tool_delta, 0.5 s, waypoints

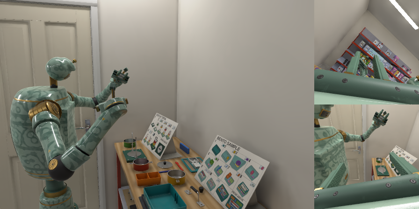R -219 181 1052, -28 7 96, 93 -23 29, 110. L -214 51 1446, 37 -31 -88, -86 -46 -21, 32. Base. Camera 1539, 0 17 98, 100 0 0

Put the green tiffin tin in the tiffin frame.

R500500500 L565345388547580486500
